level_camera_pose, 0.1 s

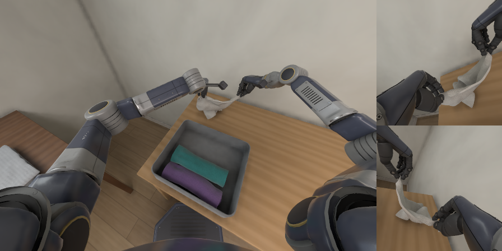R 278 422 546, -18 97 16, -43 -22 87, 0, tips 15 39 125, 25 51 126, 4 52 125, -13 47 122, -28 49 110. L 81 421 530, 13 97 20, -20 22 -96, 0, tips 16 -44 122, 21 -59 125, 4 -56 125, -12 -53 121, -28 -55 109. Base. Head 0 52. Camera 1427, 0 79 62, 100 0 0
R570605386482597516457478587000t500500500i500500500m500500500r500500500l500500500 L520605382513597520480522404000t500500500i500500500m500500500r500500500l500500500 B500500500 E500500

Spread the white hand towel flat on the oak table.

R570598386481596521462473589000t504530486i494484492m501491496 L520598383513596525483527405000t502479490i499516494m501507497r500499500 E501500
